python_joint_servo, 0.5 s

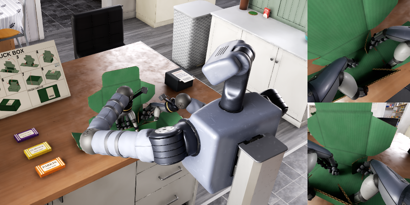R joints 27 20 -37 99 26 -59 57, 578 -34 974, 5 56 -83, 100 -9 0, 73, tips 15 -4 124, 21 82 125, 4 86 125, -12 87 121, -28 88 109. L joints 62 26 -70 86 62 -81 57, 542 64 984, -45 -16 -88, -89 4 45, 78, tips 20 -11 123, 21 -104 124, 5 -104 125, -14 -109 120, -28 -104 102. Torso joints 819. Base. Camera -671 803 2129, 67 -47 -57, -54 -84 6
right.servo_j([0.468, 0.355, -0.639, 1.726, 0.455, -1.036, 0.997])
right.gripper.move(0.073)
right.move_thumb(0.015, -0.004, 0.124)
right.move_index(0.021, 0.082, 0.125)
right.move_middle(0.004, 0.086, 0.125)
right.move_ring(-0.012, 0.087, 0.121)
right.move_little(-0.028, 0.088, 0.109)
left.servo_j([1.090, 0.463, -1.229, 1.498, 1.082, -1.415, 0.992])
left.gripper.move(0.078)
left.move_thumb(0.020, -0.011, 0.123)
left.move_index(0.021, -0.104, 0.124)
left.move_middle(0.005, -0.104, 0.125)
left.move_ring(-0.014, -0.109, 0.120)
left.move_little(-0.028, -0.104, 0.102)
torso.move(0.819)
base.move(0.000, 0.000, 0.000)

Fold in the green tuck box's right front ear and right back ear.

right.servo_j([0.508, 0.285, -0.675, 1.669, 0.391, -1.068, 1.012])
right.gripper.move(0.076)
right.move_thumb(0.018, -0.007, 0.124)
right.move_index(0.021, 0.083, 0.125)
right.move_ring(-0.012, 0.086, 0.121)
left.servo_j([1.077, 0.451, -1.227, 1.456, 1.120, -1.413, 0.963])
left.move_thumb(0.020, -0.012, 0.123)
left.move_middle(0.005, -0.106, 0.125)
